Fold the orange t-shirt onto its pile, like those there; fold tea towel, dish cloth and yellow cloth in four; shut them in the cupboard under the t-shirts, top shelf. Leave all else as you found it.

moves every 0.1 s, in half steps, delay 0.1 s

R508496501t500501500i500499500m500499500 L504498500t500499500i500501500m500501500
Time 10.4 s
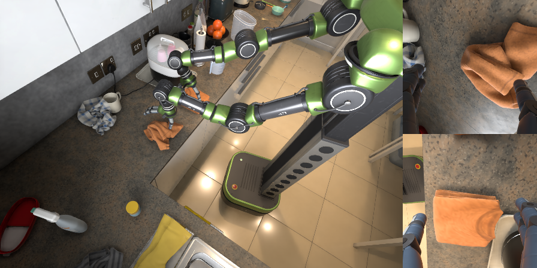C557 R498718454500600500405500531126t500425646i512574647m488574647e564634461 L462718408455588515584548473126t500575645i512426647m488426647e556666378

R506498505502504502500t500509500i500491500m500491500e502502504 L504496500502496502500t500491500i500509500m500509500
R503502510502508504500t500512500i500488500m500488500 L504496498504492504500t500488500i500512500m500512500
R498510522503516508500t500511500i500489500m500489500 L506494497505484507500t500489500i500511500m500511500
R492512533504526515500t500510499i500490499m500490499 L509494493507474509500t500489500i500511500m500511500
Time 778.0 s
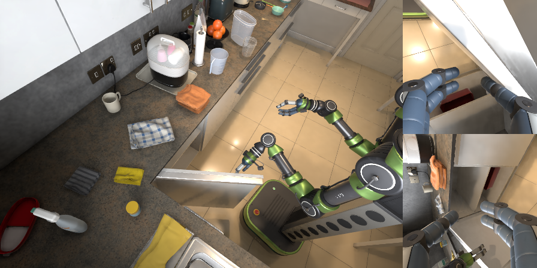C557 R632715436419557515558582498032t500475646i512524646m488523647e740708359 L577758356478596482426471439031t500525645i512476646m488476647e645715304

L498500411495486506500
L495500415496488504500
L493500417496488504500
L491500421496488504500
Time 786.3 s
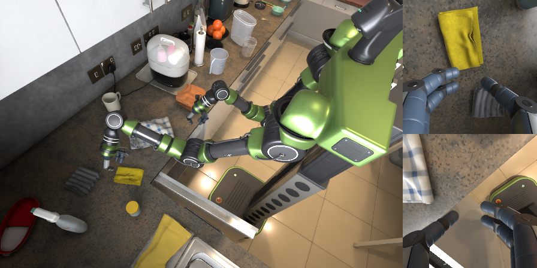C557 R508720410484599494592517534032t500475646i512524646m488523647e612711418 L417720344494598484467483407031t500524645i512476646m488476647e511689346

B544515511
B539513510
B534511509
B528510507
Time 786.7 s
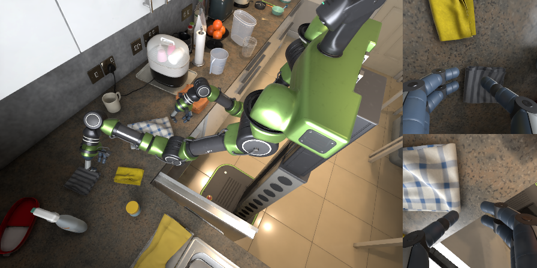C557 R488720411484599493591517537032t500475646i512524646m488523647e591712423 L400720342495598483470483406031t500524645i512476646m488476647e492689347

B522508506
B516505504
B509503502
hold
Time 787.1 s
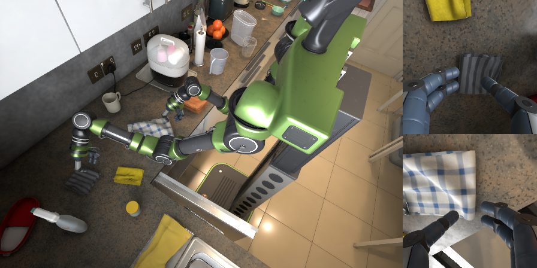C557 R479720412484599493591517539032t500475646i512524646m488523647e579712425 L391720342495598483471483406031t500524645i512476646m488476647e482689348

hold
hold
hold
hold
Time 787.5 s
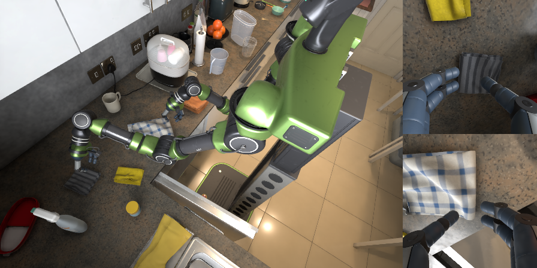C557 R479720412484598493591517539032t500475646i512524646m488523647e579712425 L392720341495598483471483406031t500524645i512476646m488476647e481689348

R498506502 L496506502
R498512502500500498500 L494512503
R498522504 L489520505502502500500
R493530505502502498500 L483528506504502498500
